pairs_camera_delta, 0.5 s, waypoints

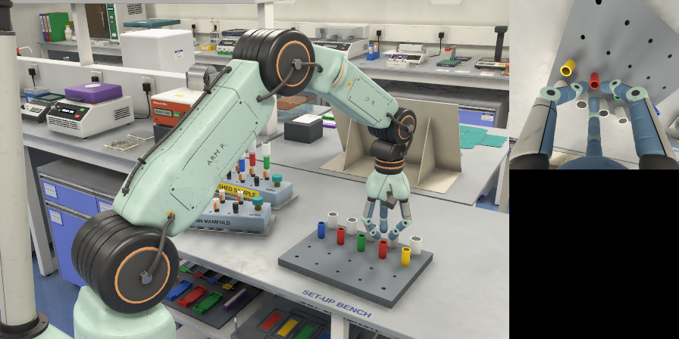R 290 138 1113, 4 93 38, -77 -21 60, 21, tips 0 -18 147, 16 9 146, -16 9 146. Base. Camera 635, -4 -93 -37

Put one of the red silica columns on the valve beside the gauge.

position x=+1 y=+30 z=+12 grip=+5 thumb thumb_x=+0 thumb_y=-3 thumb_z=+0 index index_x=+2 index_y=+2 index_z=+0 middle middle_x=-2 middle_y=+1 middle_z=+0
